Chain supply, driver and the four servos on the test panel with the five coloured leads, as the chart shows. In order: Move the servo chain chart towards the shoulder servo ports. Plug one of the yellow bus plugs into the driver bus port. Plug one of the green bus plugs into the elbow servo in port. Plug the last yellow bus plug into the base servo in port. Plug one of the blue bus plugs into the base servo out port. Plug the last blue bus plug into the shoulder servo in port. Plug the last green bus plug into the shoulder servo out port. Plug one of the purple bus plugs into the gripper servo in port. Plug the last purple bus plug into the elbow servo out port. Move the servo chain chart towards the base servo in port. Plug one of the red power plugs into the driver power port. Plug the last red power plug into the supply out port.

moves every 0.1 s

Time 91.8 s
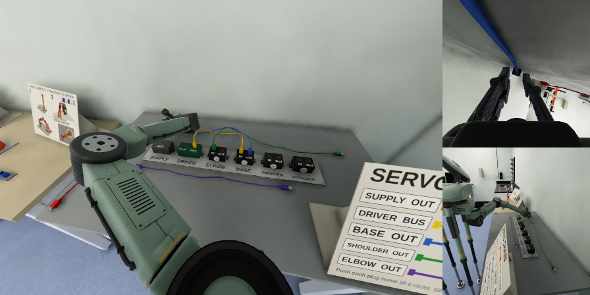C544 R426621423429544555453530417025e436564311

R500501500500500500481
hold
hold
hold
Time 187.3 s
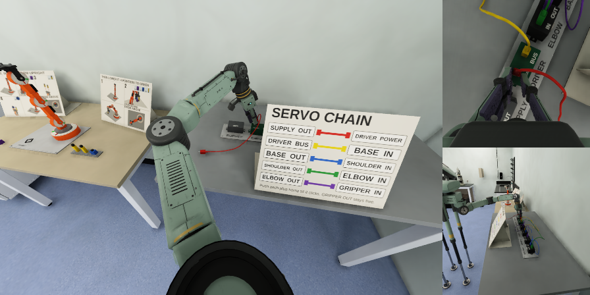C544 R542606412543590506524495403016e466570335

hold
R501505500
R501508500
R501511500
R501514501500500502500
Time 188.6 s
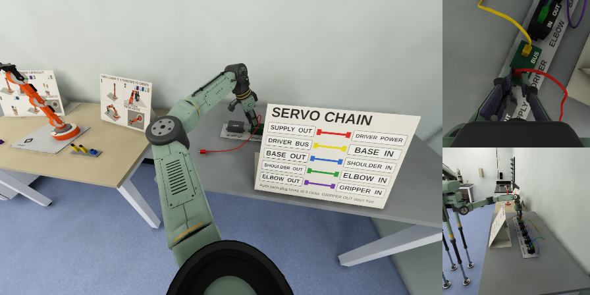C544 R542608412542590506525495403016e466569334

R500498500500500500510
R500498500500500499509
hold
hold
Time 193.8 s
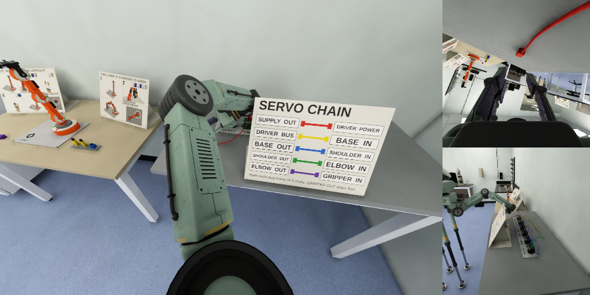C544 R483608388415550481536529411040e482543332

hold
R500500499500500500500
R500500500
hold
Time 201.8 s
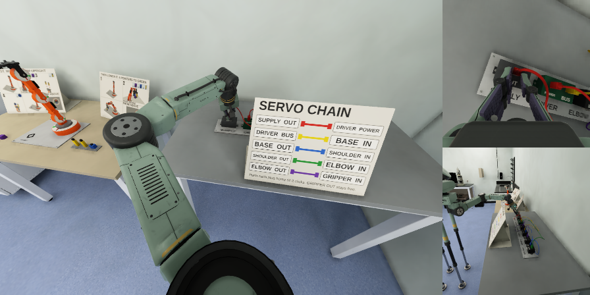C544 R513606424511587548597480512016e450560323

R500505501
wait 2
R500505501
hold
R500508501
R500511501
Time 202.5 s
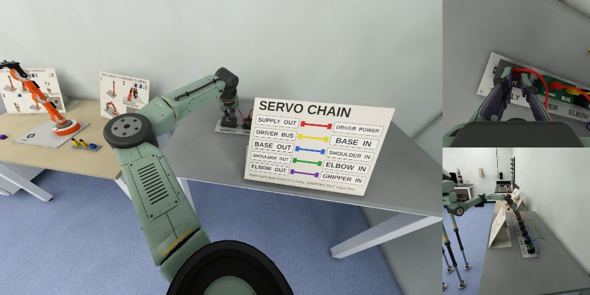C544 R513607424511587548597480512016e450561324

R500513502
R500515502498500500500
hold
hold
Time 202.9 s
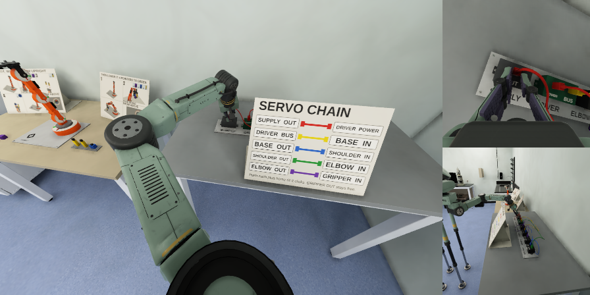C544 R513608424511587549597480512016e450562324

R500505501499500500500
R500500500
R500498500
R500498500500500500500
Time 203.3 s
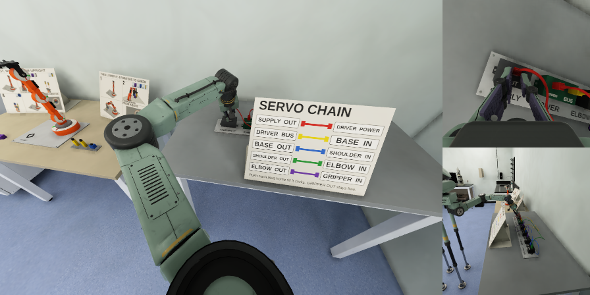C544 R513608424511587548597481512016e450561323

hold
hold
R500499500500500500510
R500499500500500500509
hold
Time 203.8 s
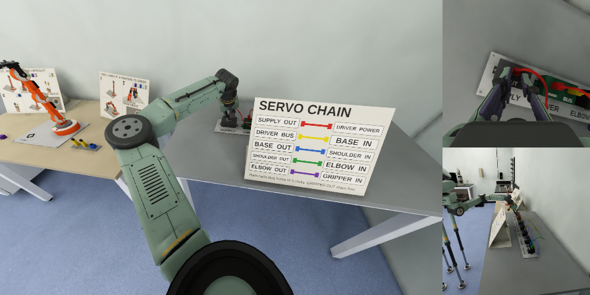C544 R513608424511587548597481512022e450561323

hold
hold
hold
R499489494e497491495
R497470486e493481488
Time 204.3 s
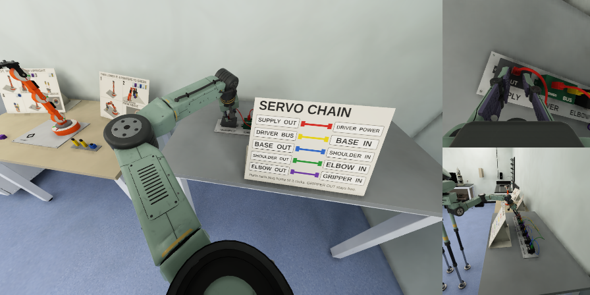C544 R513606423511587548597481512025e450560322

R495462481e491479485
R496468482e492484487
R496474483500500500540e493486488
R496472481500500500540e492485486
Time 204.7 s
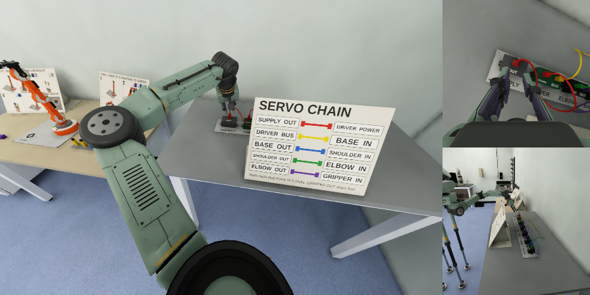C544 R511592415511587549597480512027e446552317

R495469477500500500540e491490487
R494469475499500500537e489498488
R495474478e491498490
R496479483
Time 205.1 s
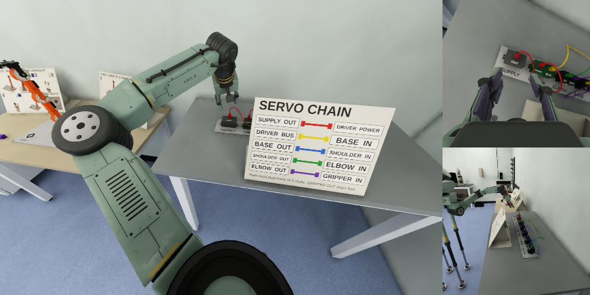C544 R509579405511587548597480512058e442549311

R497486488
R499495495
hold
hold
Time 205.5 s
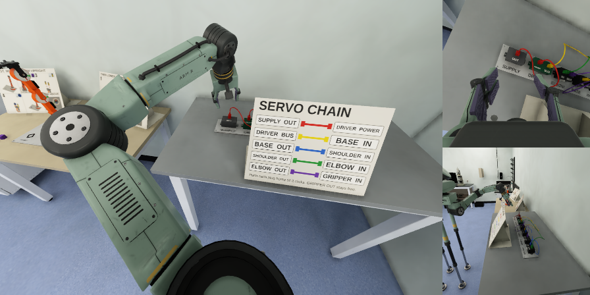C544 R508575402511587548597481512070e441548309

R500500500
hold
hold
hold
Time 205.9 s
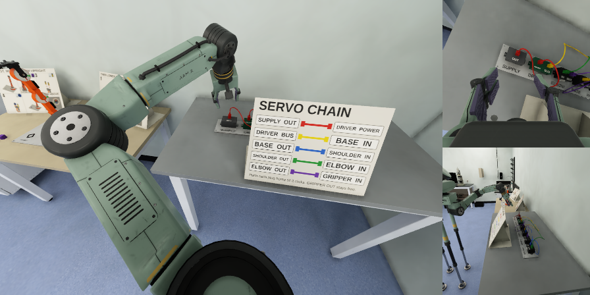C544 R508575402511587548597481512070e441548310

hold
hold
hold
hold
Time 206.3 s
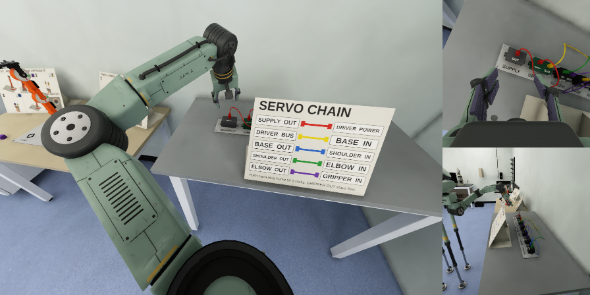C544 R508575402511587548597481512070e441548310

done
